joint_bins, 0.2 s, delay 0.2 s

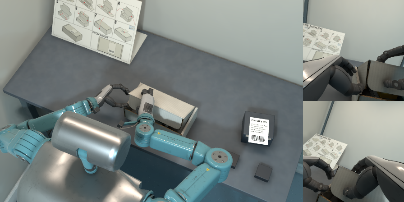R joints 84 19 -93 118 1 -74 110, 517 80 938, 41 49 -77, 87 4 49, 48, tips 15 15 124, 21 77 125, 4 78 125. L joints 15 47 -26 128 7 -37 100, 518 157 894, 43 -75 -50, -90 -39 -20, 38, tips 19 -21 124, 21 -74 125, 4 -74 126. Torso joints 231. Base. Camera -263 -436 2454, 45 27 -85, 50 -87 -1

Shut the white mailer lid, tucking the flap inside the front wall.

125 129 125 128 120 130 129 119 128 129 128 128 128 128 128 128 128 128 128 128 128 128 128 128 117 127 128 128 128 128 128 128 128 128 128 128 128 128
